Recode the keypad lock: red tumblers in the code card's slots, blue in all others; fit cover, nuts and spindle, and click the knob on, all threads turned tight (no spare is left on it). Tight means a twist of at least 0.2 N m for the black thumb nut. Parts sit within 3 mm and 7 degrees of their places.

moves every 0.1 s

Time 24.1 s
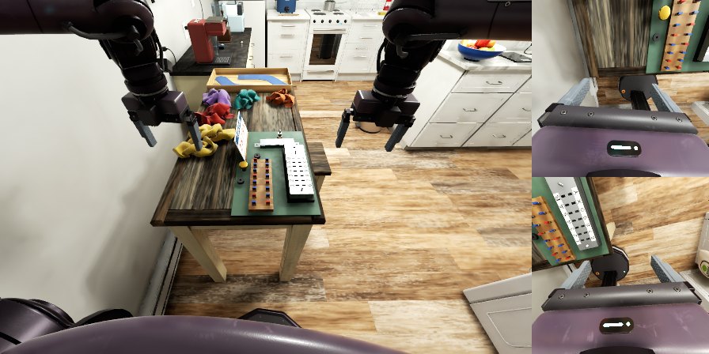C549 R561576342500600500599500487110e588499271 L444575342500600500599500488110e404499278 E507549

R500499499 L500499499
L500499499500510500500
L500499498500525500500
R501500498 L501499498500534500500
L501499498500536500500e507494499
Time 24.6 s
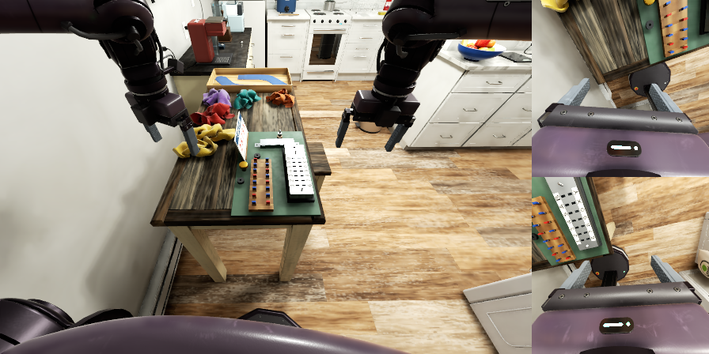C549 R561576342500600500599500487110e588498271 L444575342500600500587500451110e405498277 E507549

L501500499500536500500
L500499499501536500500
L500499499501527500500e500503504
L500499498500512500500
hold
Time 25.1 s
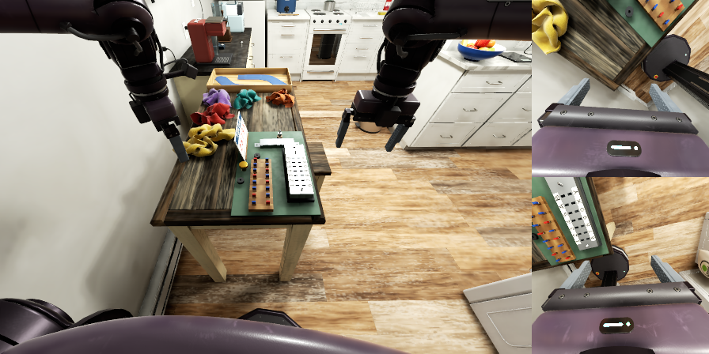C549 R561576342500600500599500487110e588499271 L444575342500600500557500418110e405497277 E507549

L500499499500500500500
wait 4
L501499498
hold
hold
L500499498
R500498499 L500497498
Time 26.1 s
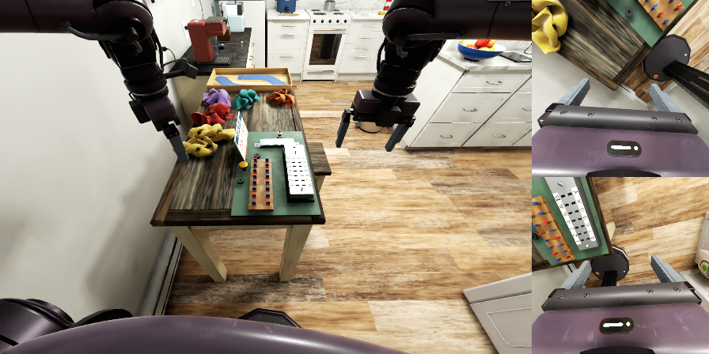C549 R561576342500600500599500487110e588498271 L444575342500600500557500418110e405497277 E507549

R500492499e498493503 L500492498e502492503
R500484498e499485503 L501484499e502484503
R500478498e498480502 L501478499e503479503
R501474498e496479502 L500474498e504478502
R501474499e496479502 L500474498e504478502
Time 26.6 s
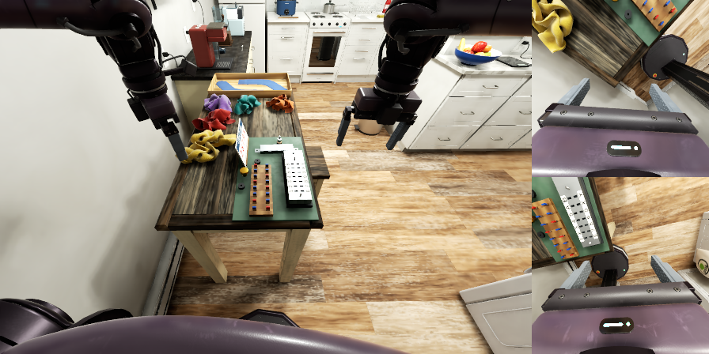C549 R561574342500600500599500487110e588499271 L444573342500600500557500418110e405498276 E507549

R500478498e497480503 L500478498e503479503
R500479498e498480503 L501479499e503480503
R500480499e498481503 L501480499e502480504
R500480499e498481503 L500480499e502480503
R500480498e498481503 L500479498e502480503
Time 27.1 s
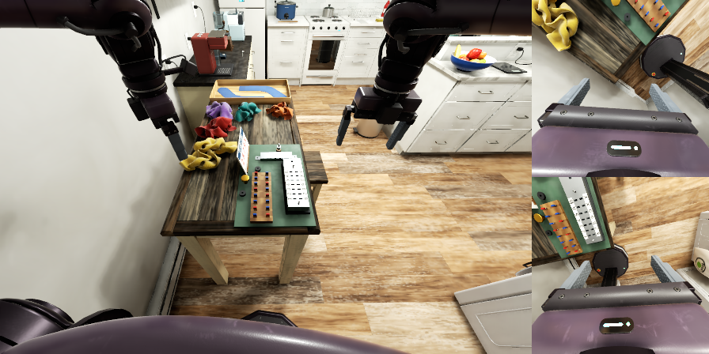C549 R560575342500600500599500487110e588499271 L444573342500600500557500418110e406498276 E507549

R500479498e498481503 L500479498e503480503
R501481498e499482503 L501481498e502481504
R501487498e500484504 L501487499e501483505
L500494499
hold
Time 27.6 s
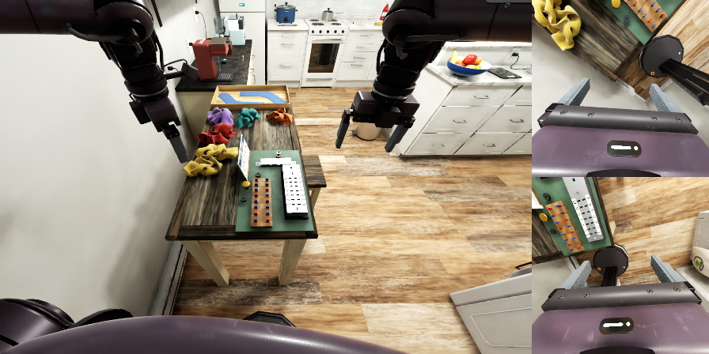C549 R561577342500600500599500487110e588499271 L444575342500600500557500418110e405497277 E507549

hold
R500498499
hold
hold
L501499498 B500498503
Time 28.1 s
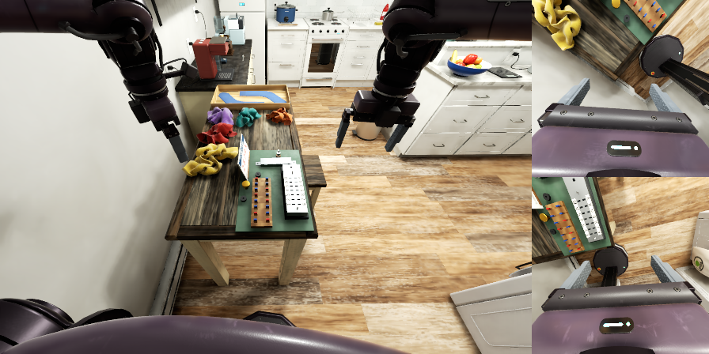C549 R560576342500600500599500487110e588499271 L444575342500600500557500418110e405497276 E507549

B499494509
B499489516
B498484522
B498480527
B497476533
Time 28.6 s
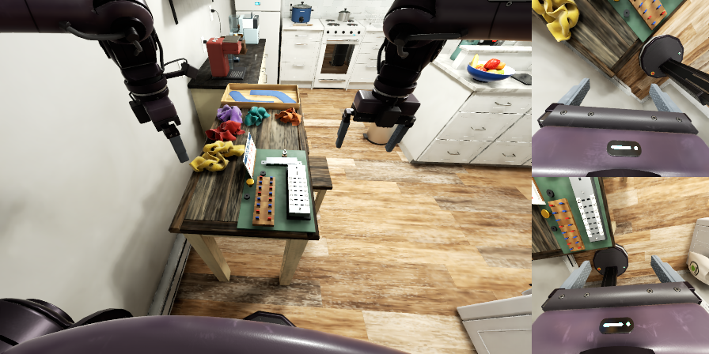C549 R561576342500600500599500487110e588499270 L445575342500600500557500418110e405497278 E507549

B497472539
B497468545
B498465550
B497462555
B497458559
